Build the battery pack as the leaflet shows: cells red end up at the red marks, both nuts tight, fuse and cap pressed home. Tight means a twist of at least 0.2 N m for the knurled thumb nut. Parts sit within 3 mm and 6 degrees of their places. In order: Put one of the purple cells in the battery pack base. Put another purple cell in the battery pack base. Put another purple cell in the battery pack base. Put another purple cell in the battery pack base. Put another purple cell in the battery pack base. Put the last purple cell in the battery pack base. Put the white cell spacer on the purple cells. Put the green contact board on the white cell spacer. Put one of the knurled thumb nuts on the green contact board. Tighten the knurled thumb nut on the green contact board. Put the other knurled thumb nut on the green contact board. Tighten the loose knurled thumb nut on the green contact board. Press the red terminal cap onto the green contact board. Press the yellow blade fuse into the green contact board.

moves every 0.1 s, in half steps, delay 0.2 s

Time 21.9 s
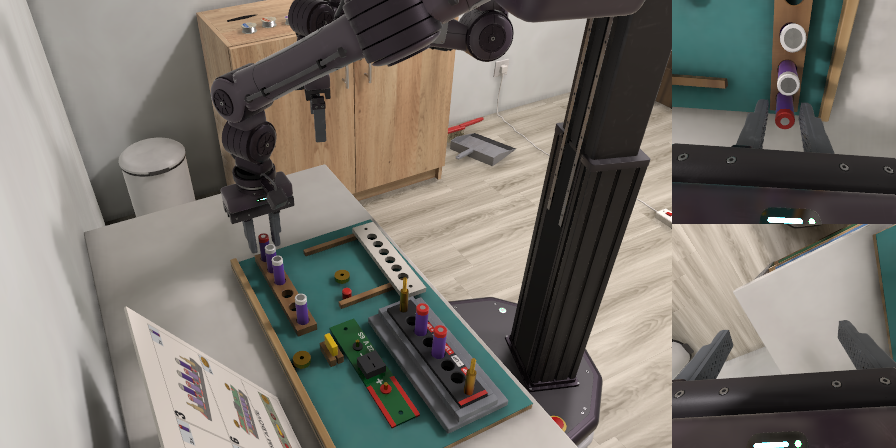C538 R484641516500600500511500401110e568604535 L460666451500600500409500458032e513554418

hold
hold
L504498498
hold
L504498500
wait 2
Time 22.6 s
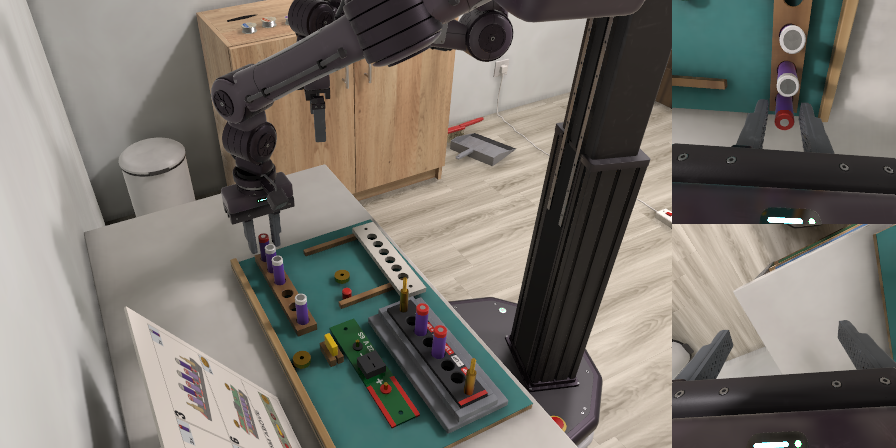C538 R484641516500600500511500401110e568604535 L460665450500600500409500458032e513554418

L504498500500500500468
hold
hold
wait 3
L502494500
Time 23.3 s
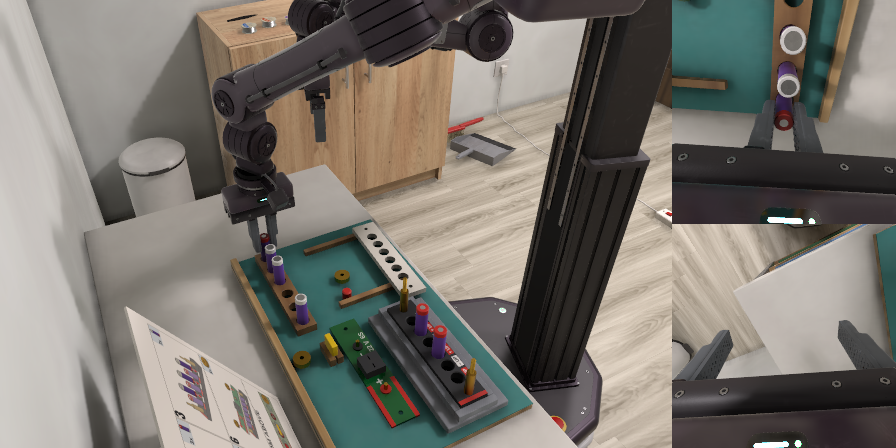C538 R484641516500600500511500401110e568604535 L460665450500600500409500458017e513554418

L502480500
L502464502
L504452500
L506444498
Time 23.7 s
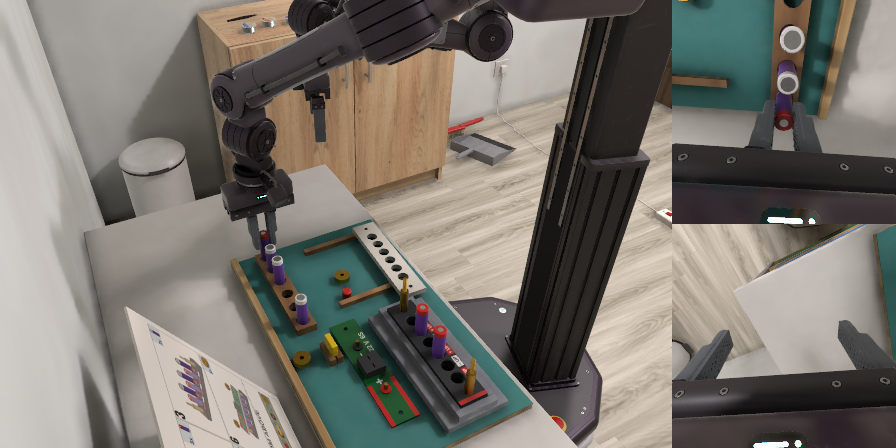C538 R484641516500600500511500401110e568604535 L460662450500600500409500458017e513552416

L510428493
L519416483
L540424465
L558444446e535462421
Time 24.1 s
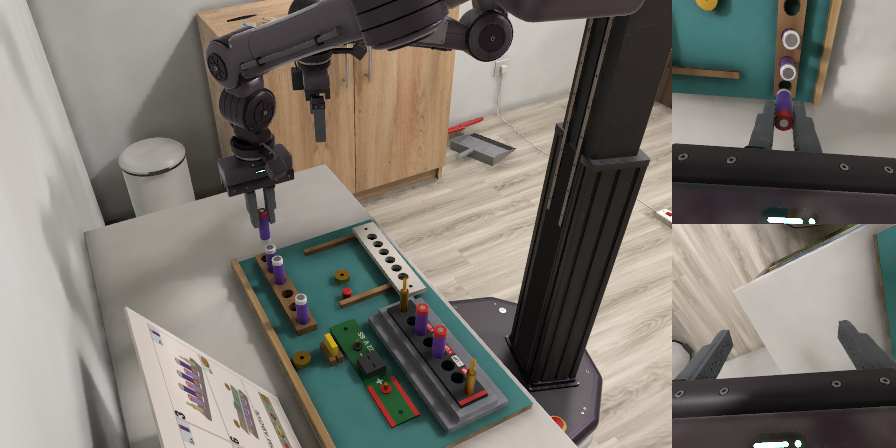C538 R484641516500600500511500401110e568604535 L462646448499600499409499458017e514544406

L570468433e547474419
L575488429e553486424
L577498429e557490430
L575500431
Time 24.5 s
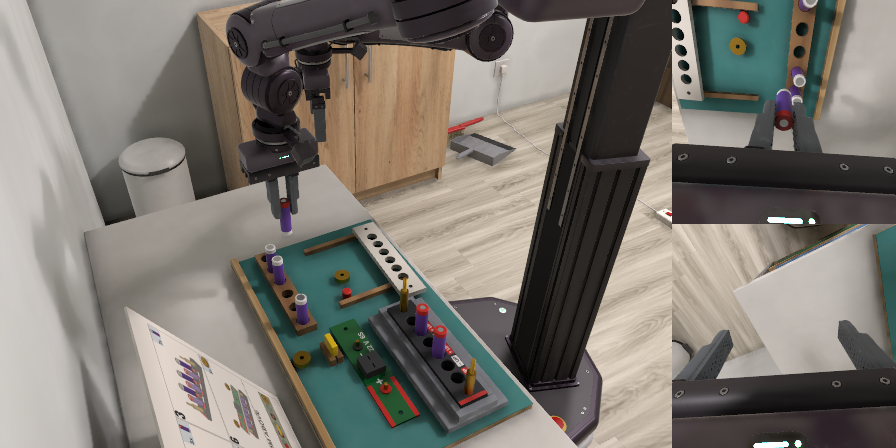C538 R484641516500600500511500401110e568603535 L477638434499600500409499458017e524538388

L575500431
L577500429
L577500429
L577500431
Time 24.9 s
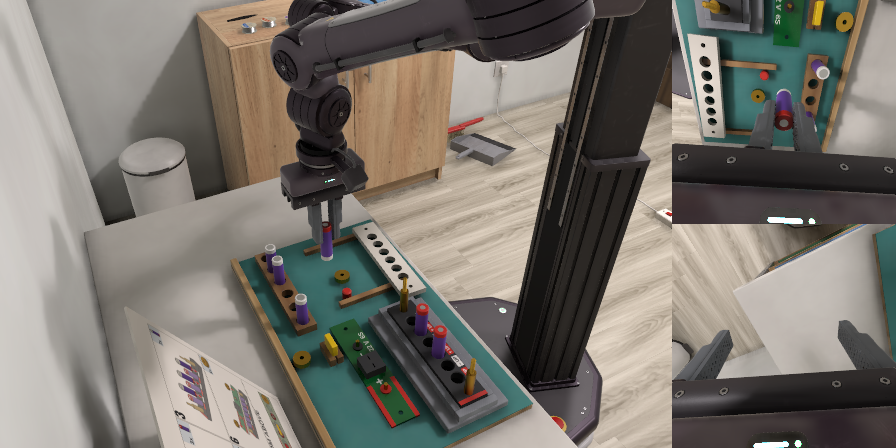C538 R484641516500600500511500401110e568604535 L493639418500600500409499458017e541536373

L575500431
L575500431
L575498429
L575498429
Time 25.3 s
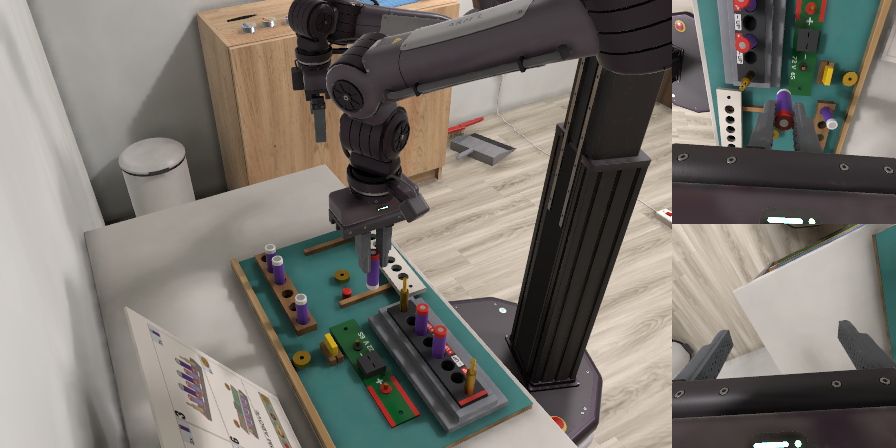C538 R484641516500600500511500401110e568604535 L510639402500600500409500458017e563534363

L575502431
L574510433
L564532439
L553554450
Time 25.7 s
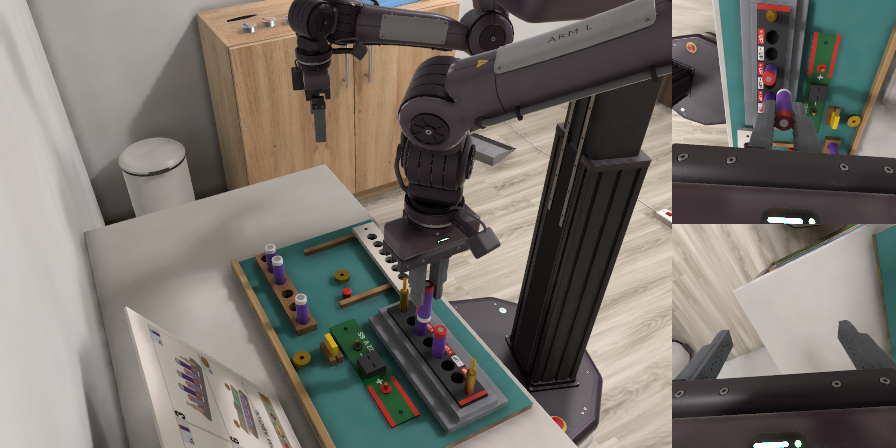C538 R484641516500600500511500401110e568604535 L527640386500600500409500458017e585532361

L532560472
L513556489
L504538498
L502518502
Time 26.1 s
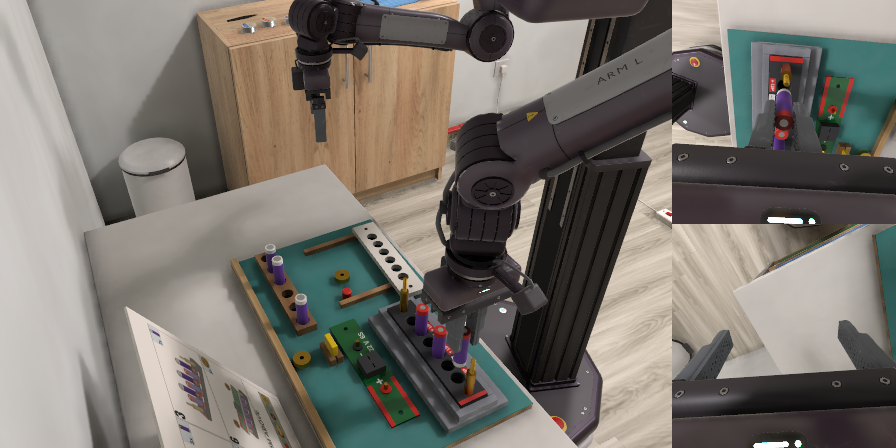C538 R484641515500600500511500401110e568604535 L534653378500600500409500458017e586533361

L502504504
hold
L502498502
hold
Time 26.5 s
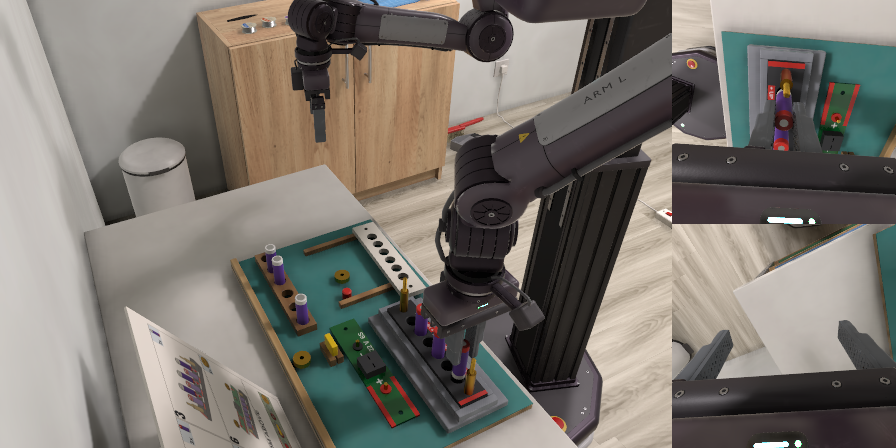C538 R484641516500600500511500401110e568604535 L534656379500600500409500458017e585533361

hold
hold
hold
L500498504
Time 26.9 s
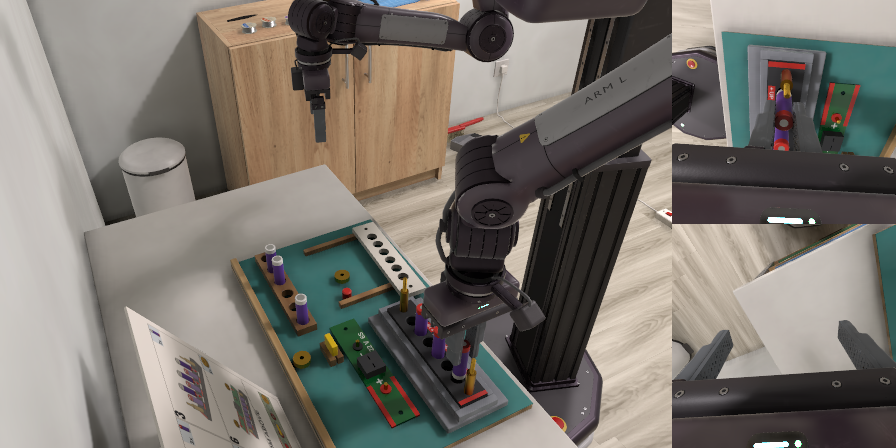C538 R484641516500600500511500401110e568604535 L534656378500600500409500458017e585534361

hold
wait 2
L500502504
L500508504
L502512502
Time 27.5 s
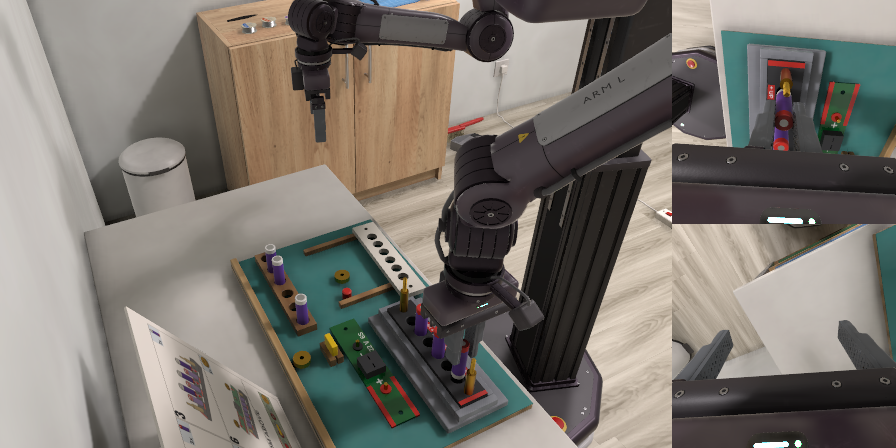C538 R484641516500600500511500401110e568604535 L534656379500600500409500458017e584534361

L502516502
L502516502
L502516502
hold
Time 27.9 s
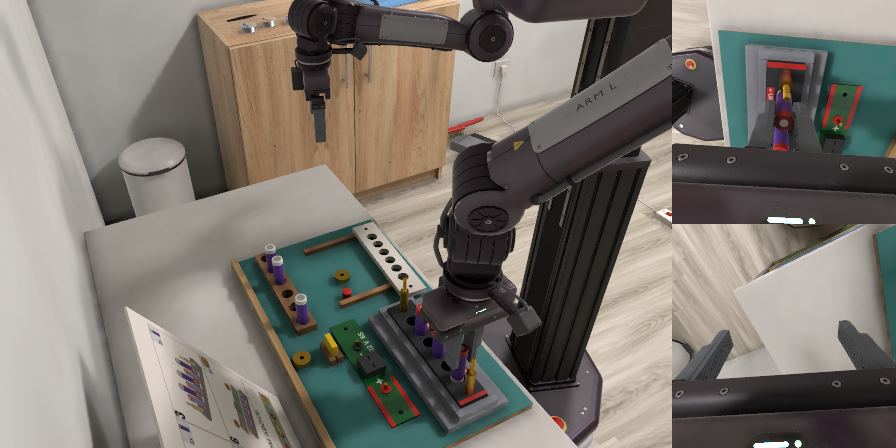C538 R484641516500600500511500401110e568604535 L534659379500600499409500458017e581535361

hold
L502500502500498500515
hold
hold
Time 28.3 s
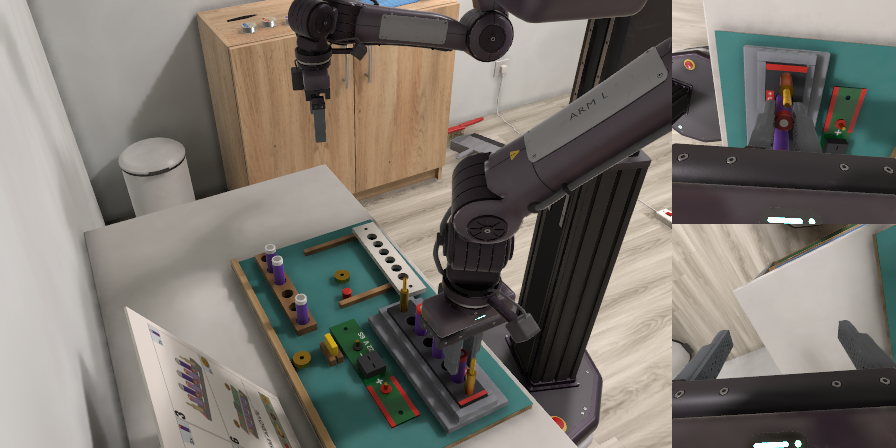C538 R484641516500600500511500401110e568604535 L534661379500600500409500458017e581535361

hold
hold
hold
L500494502
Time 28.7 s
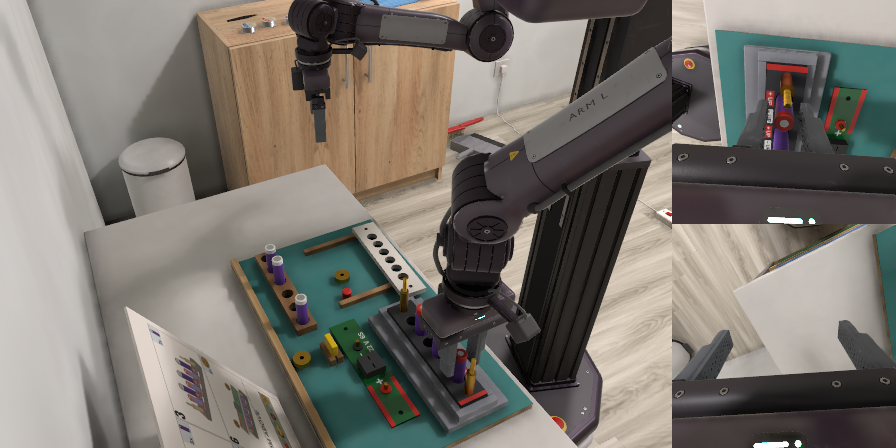C538 R484641516500600500511500401110e568604535 L534661379500600500410500457032e581535361

L500478502
L500458502
L495440508
L481432515
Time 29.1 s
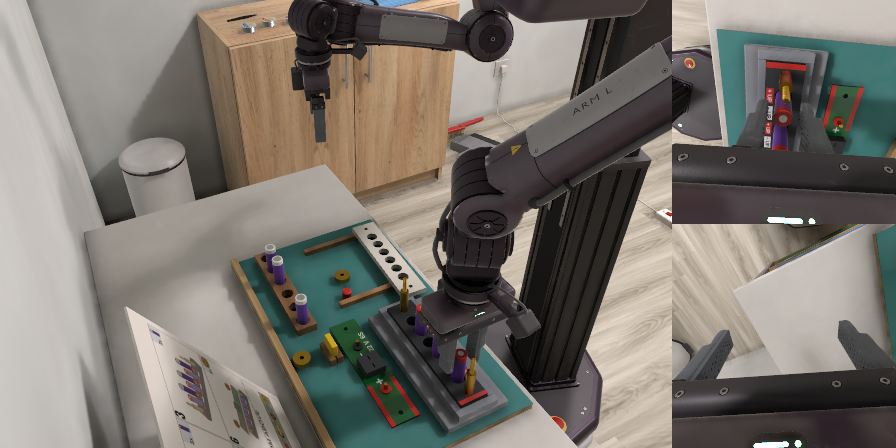C538 R484641516500600500511500401110e568604535 L534657379500600500410500457032e584534361

L456452529
L431478545
L415496552
L413504554e399512511
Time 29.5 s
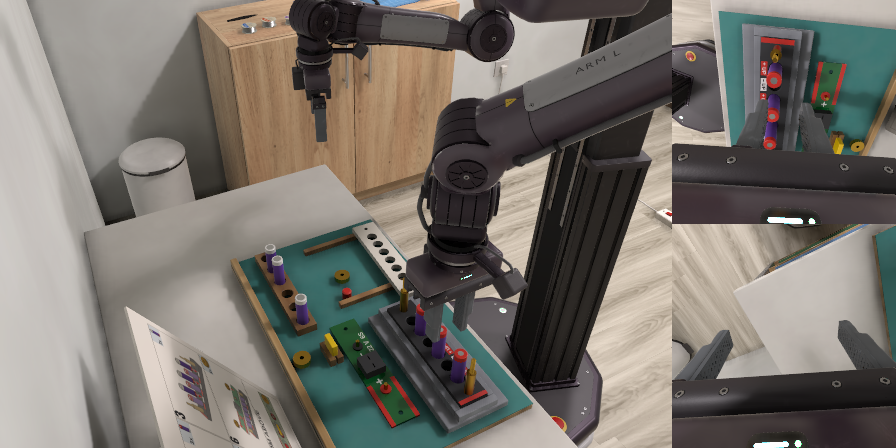C538 R484641516500600500511500401110e568604535 L524646385500600500410500457032e580534361

L414504556
L413502554
L418504556
L416504556
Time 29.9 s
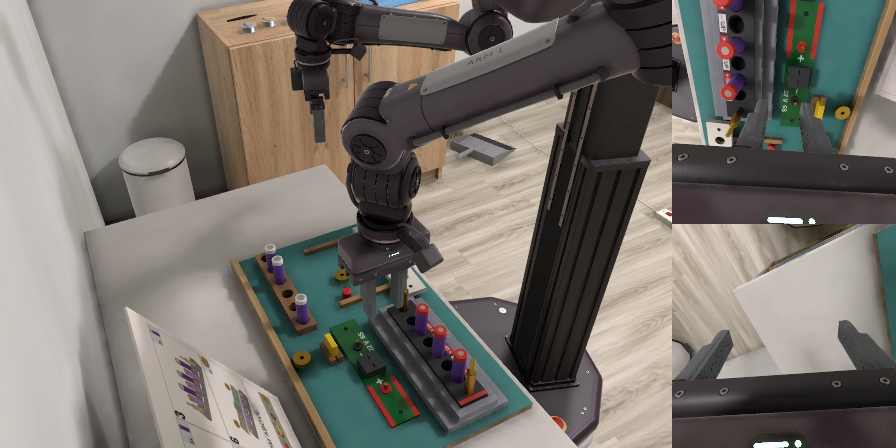C538 R484641516500600500511500401110e568604535 L504648396500600500410500457032e557537365

L413504554
L415510554
L435532543
L456554529e447528550
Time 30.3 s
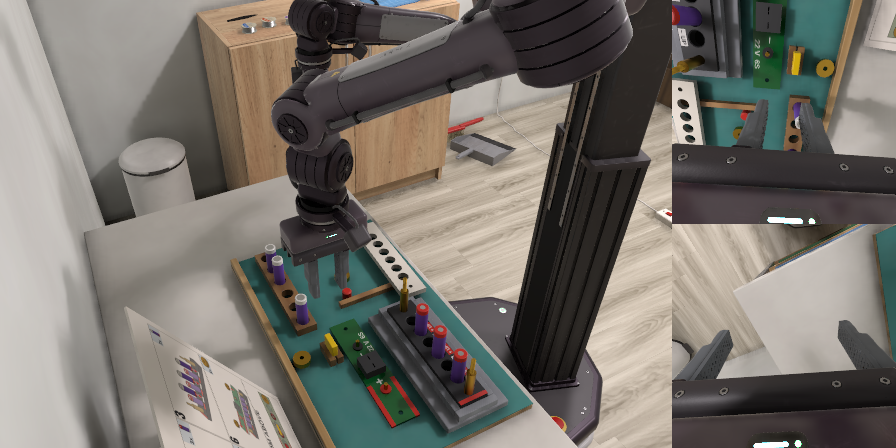C538 R484641516500600500511500401110e568604535 L485650408500600500410500457032e539542376

L479560515
L494556506
L502538500
L504518500
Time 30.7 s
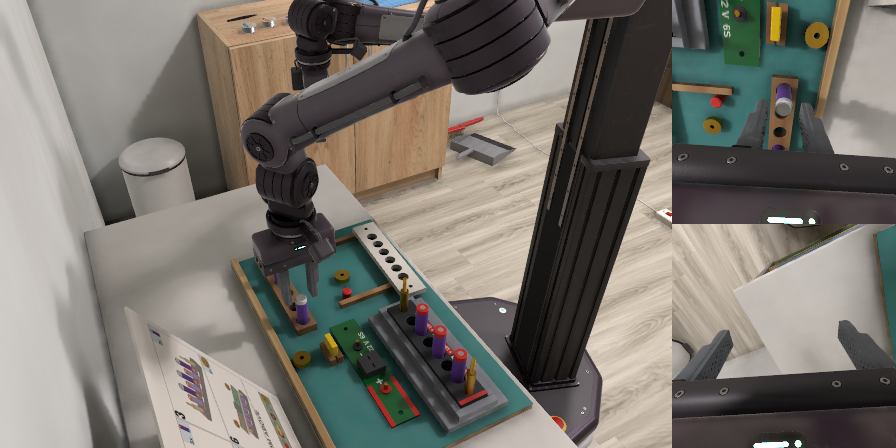C538 R484641516500600500511500401110e568604535 L478663412501600500410500457032e530548384

L502506500
hold
hold
hold
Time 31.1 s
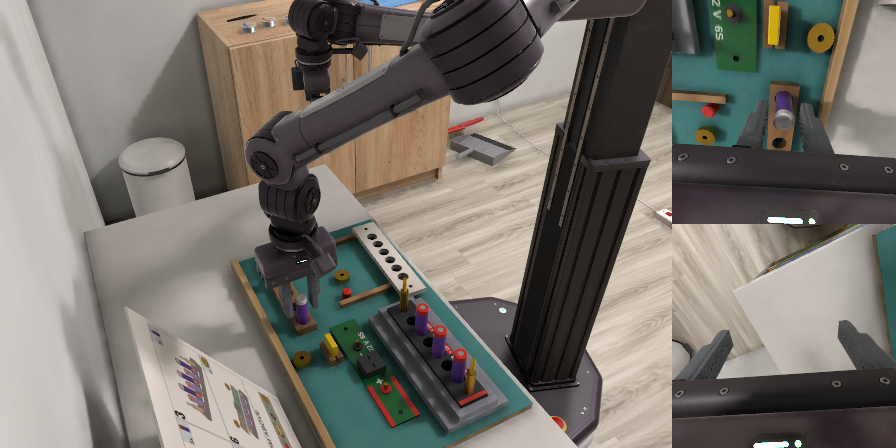C538 R484641516500600500511500401110e568604535 L478665412500600500410500457032e530550385

L502498502
hold
L504498502
hold
hold
hold
L502498502500500500468
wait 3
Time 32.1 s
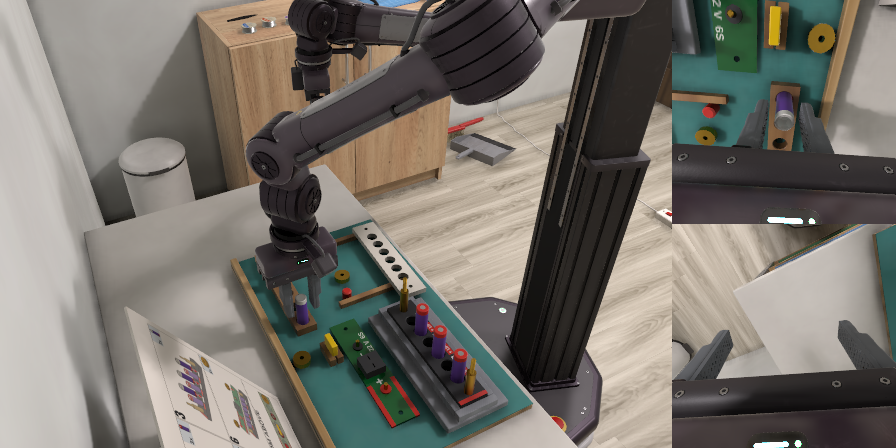C538 R484641516500600500511500401110e568604535 L478665412500600500410500457032e530550385

hold
hold
L502488502
L502472502
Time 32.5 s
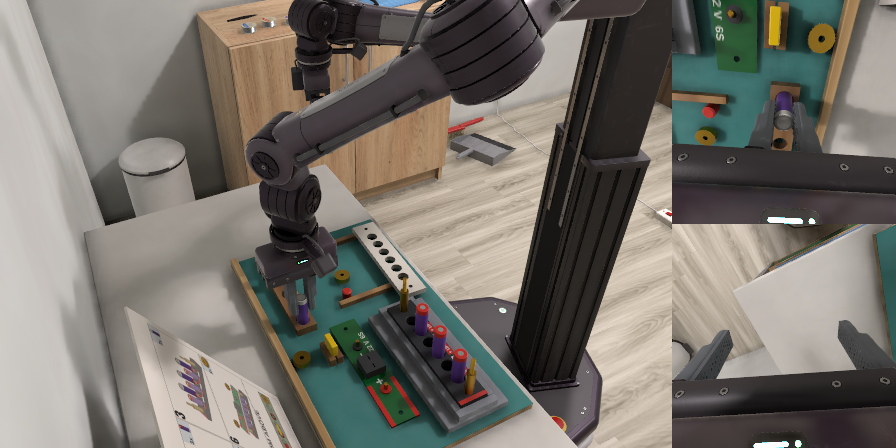C538 R484641516500600500511500401110e568604535 L478666412500600500410500457017e530550385

L502458502
L504448504
L518438499
L544432495
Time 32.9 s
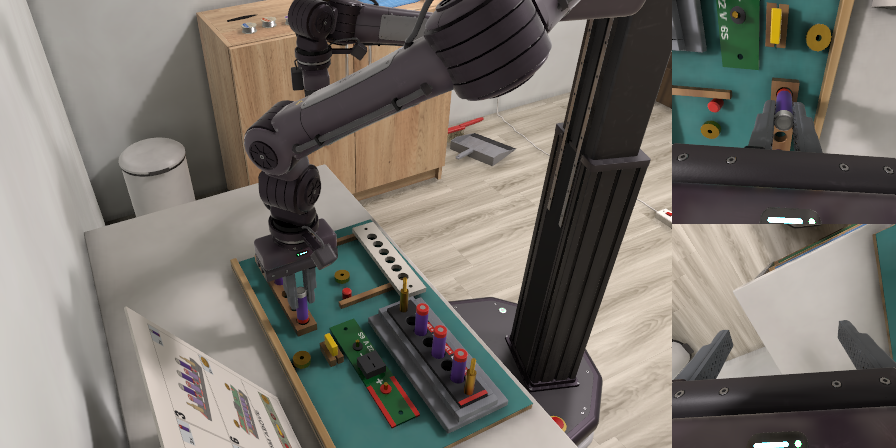C538 R484641516500600500511500401110e568604535 L479659412500600500410500457017e532546382

L568434493e551464454
L588446490e561464454
L595454487
L596456489
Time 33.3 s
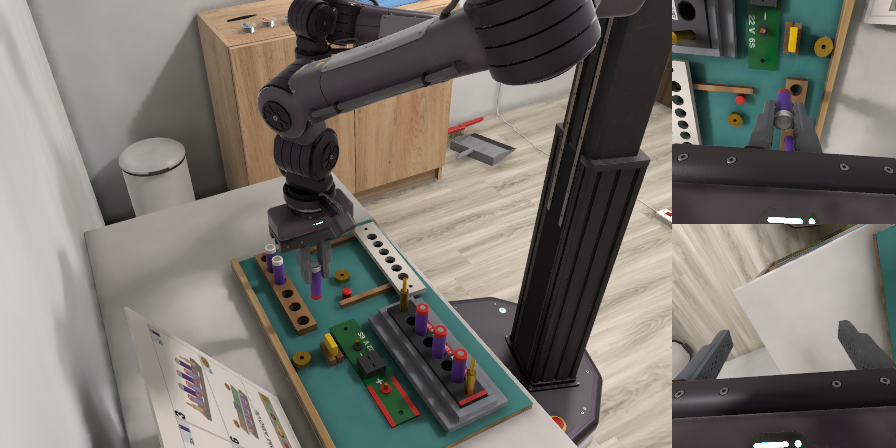C538 R484641516500600500511500401110e568604535 L489645410499600500410499457017e544538371

L594464490
L594482490
L582514492
L558554494
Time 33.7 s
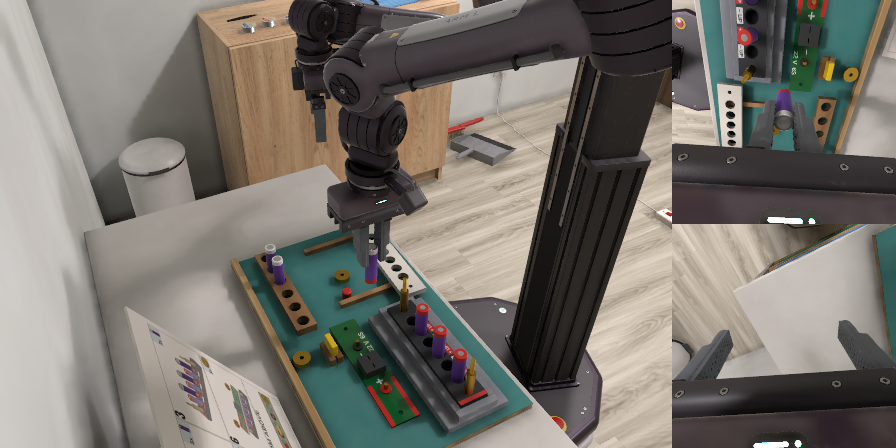C538 R484641516500600500511500401110e568604535 L510637407500600500410499457017e563535363

L532574498
L512574501
L502554502
L502532502
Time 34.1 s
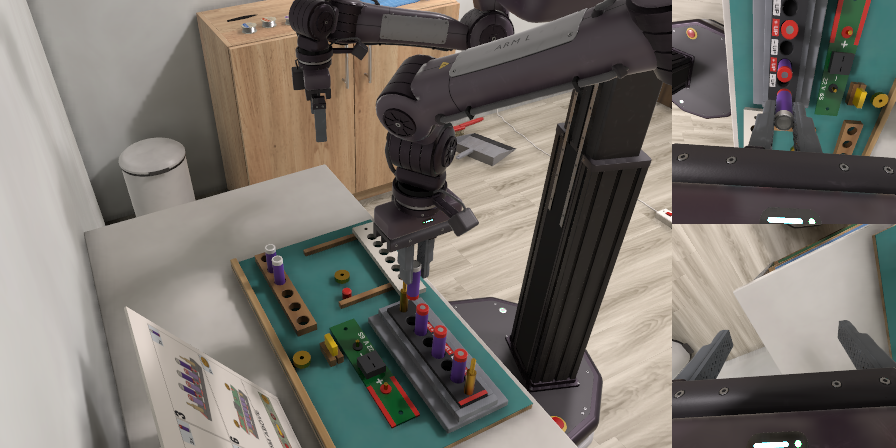C538 R484641516500600500511500401110e568604535 L521649406501600500410500457017e564539363

L502514502
hold
hold
hold
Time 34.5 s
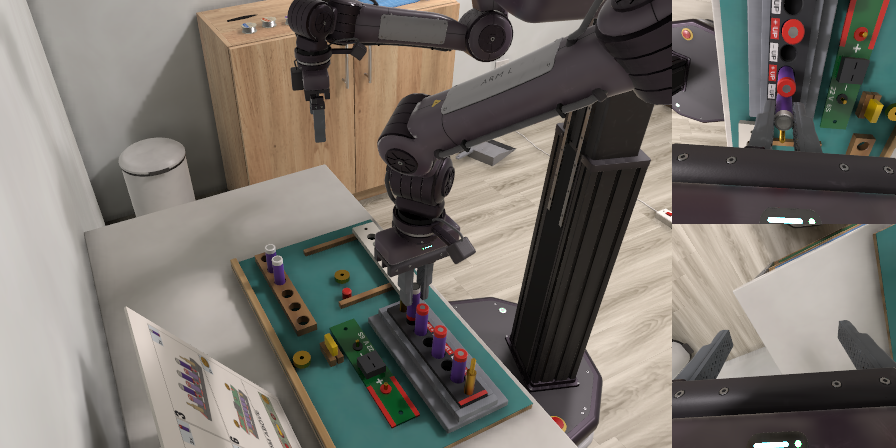C538 R484641516500600500511500401110e568604535 L521656406500600500410500457017e563541364

hold
L502498502
hold
L502502502
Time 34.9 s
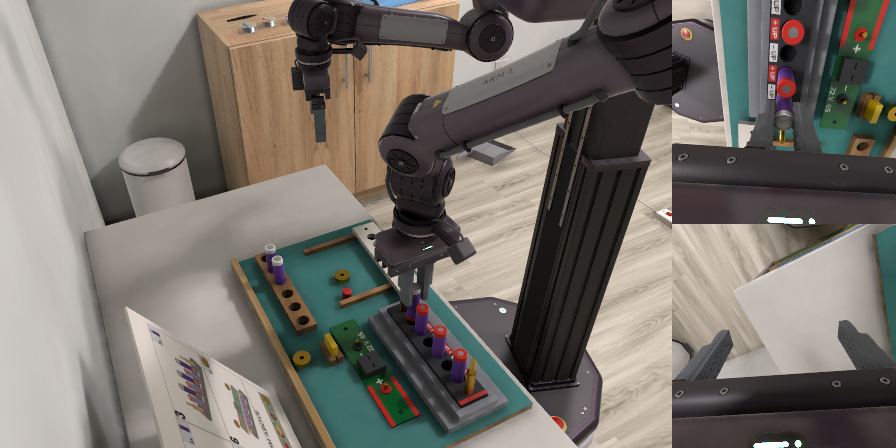C538 R484641516500600500511500401110e568604535 L521656406500600500410500457017e563540364

L500508502e486498503
L500514502
L500516502
L504516502
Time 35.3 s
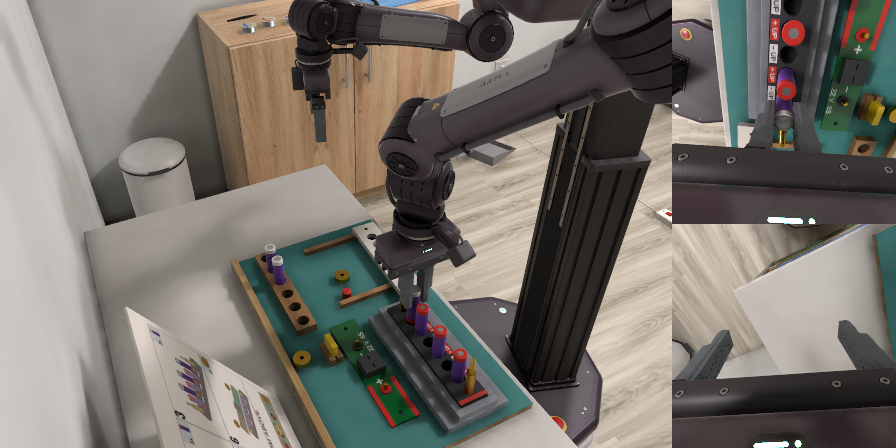C538 R484641516500600500511500401110e568604535 L521658406500600500410500457017e561541365

L502516502
hold
hold
L502500502500500502515
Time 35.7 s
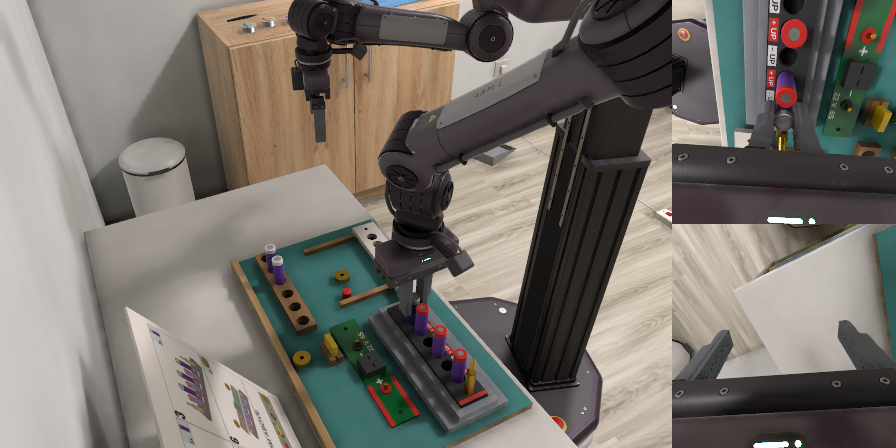C538 R484641516500600500511500401110e568604535 L521661406500600500410500457017e560542365

hold
hold
hold
hold
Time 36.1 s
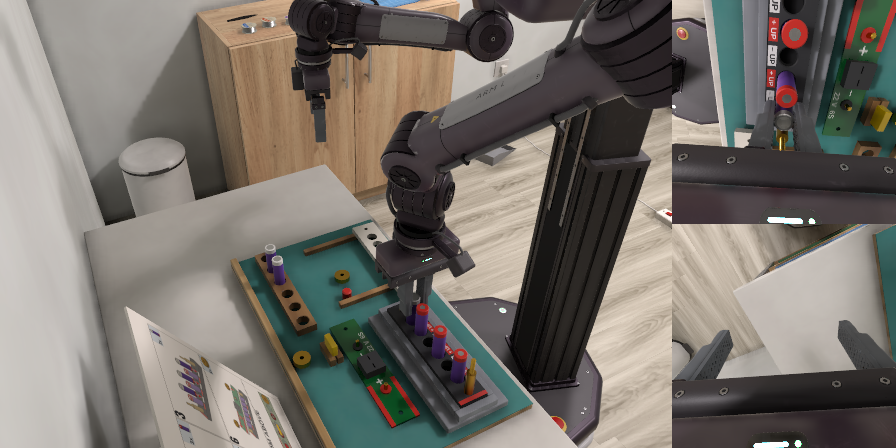C538 R484641516500600500511500401110e568604535 L521661406499600500410499457021e560542365

L500498502
L500494502
L502480502
L500462502
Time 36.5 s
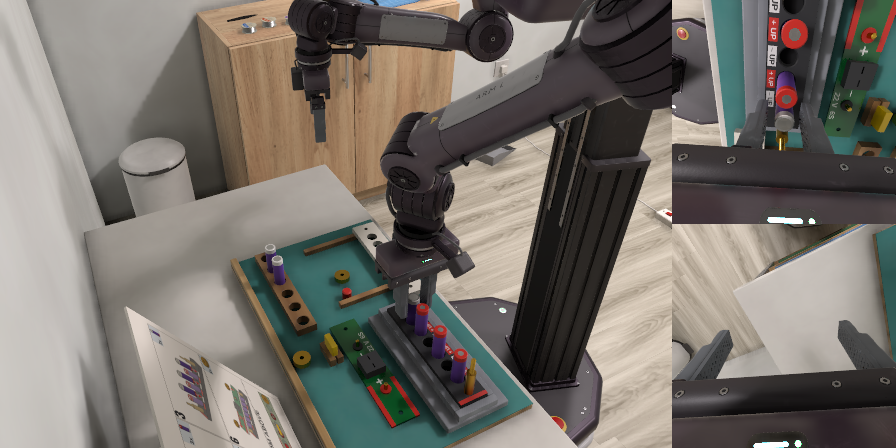C538 R484641516500600500511500401110e568604535 L521661406500600500410500457032e560542365

L494442506
L485432513
L460450525
L434476539
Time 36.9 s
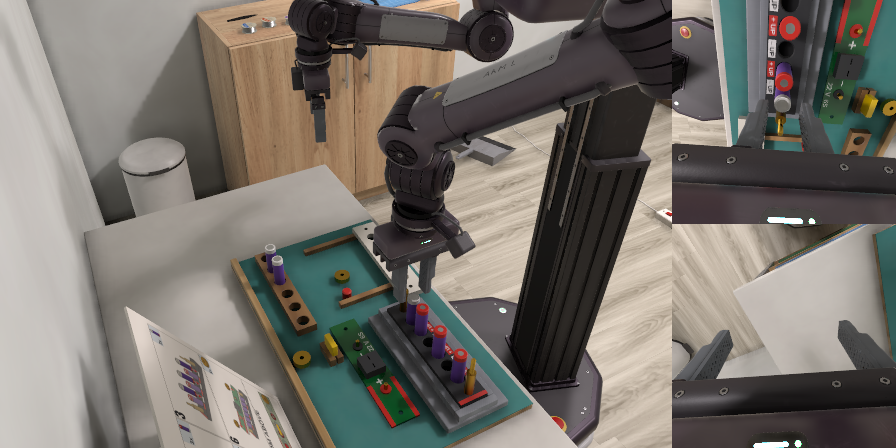C538 R484641516500600500511500401110e568604535 L519649407499600500410499457032e563538364

L419494546
L415502550e407510544
L415504550
L415502550
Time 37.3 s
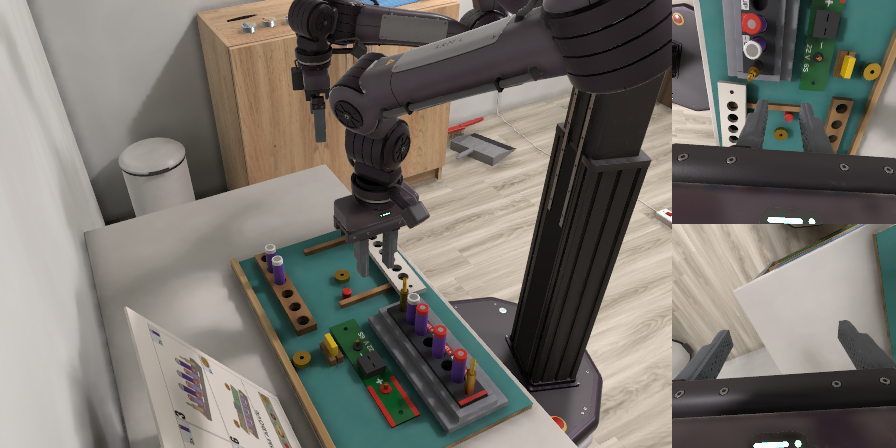C538 R484641516500600500511500401110e568604535 L502647416500600500410500457032e547540370

L417504550
L417504548
L415506548
L419512548
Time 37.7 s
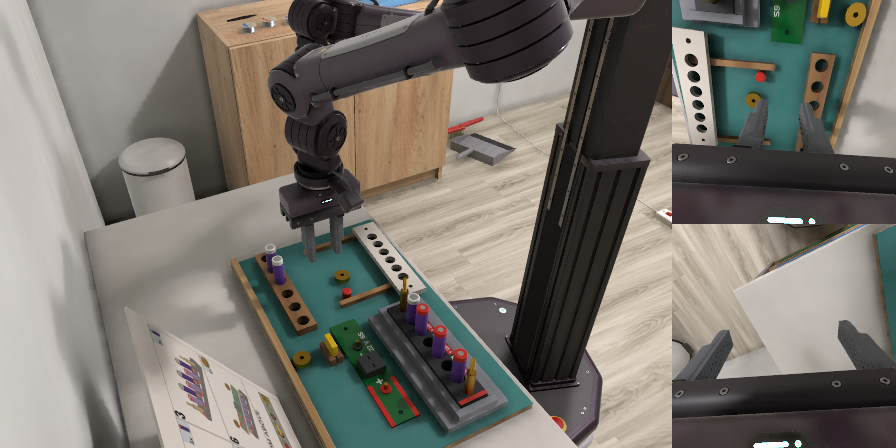C538 R484641516500600500511500401110e568604535 L483648427500600500410500457032e530543383

L438534538e449518572
L460556525e462528565
L481560511
L498554502
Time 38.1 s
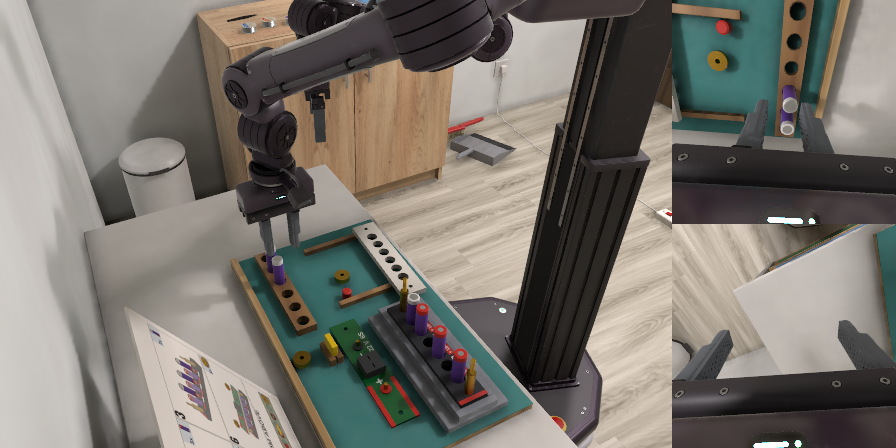C538 R484641516500600500511500401110e568604535 L468656435500600500410500457032e519548398

L504536500
L504518500
L502506500
hold
